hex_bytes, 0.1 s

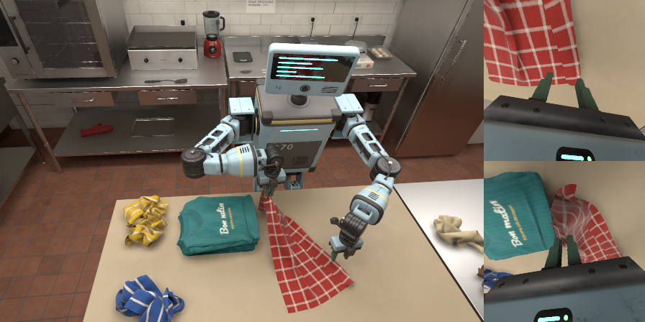R 146 959 867, 0 100 -1, 98 0 21, 11. L 420 1057 622, 0 100 0, 98 0 19, 45. Base. Camera 2004, 2 67 75, 100 -3 0

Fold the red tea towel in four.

7F5863800800800800F048008008008008008009788007A0800
